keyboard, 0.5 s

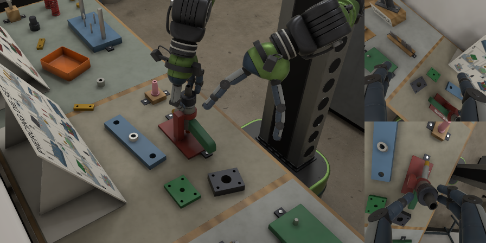R 10 681 809, 11 97 20, 47 -22 85, 46, tips 0 -32 145, 12 32 146, -12 31 146. L 119 571 615, -38 77 -52, -91 -19 38, 126, tips 0 75 145, 12 -74 147, -12 -74 147. Base. Camera 823, 0 69 73, 100 0 0

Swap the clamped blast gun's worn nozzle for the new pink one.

R> w2 index 0 -1 0
